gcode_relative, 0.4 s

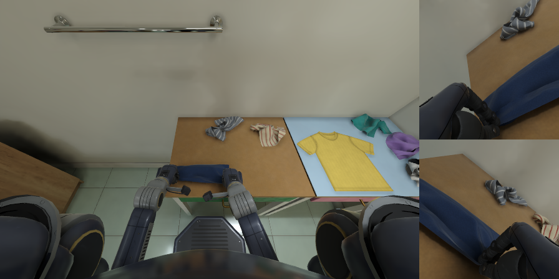R 318 -73 809, 10 4 -99, 100 0 10, 0, tips 15 39 126, 24 49 125, 7 51 126, -10 43 56, -22 42 51. L 335 158 810, 10 -4 -99, -100 -1 -10, 0, tips 16 -37 126, 23 -47 125, 8 -49 126, -10 -43 56, -22 -42 51. Base. Head 0 54. Camera 103 0 1447, 58 0 -81, 0 -100 0

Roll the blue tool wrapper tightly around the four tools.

T1 G91 G1 X1.3 Y0.3 Z-8.0 A0.0 B2.1 C0.0 S0.0
T2 G91 G1 X1.1 Y0.0 Z-6.6 A0.4 B2.4 C0.0 S0.0
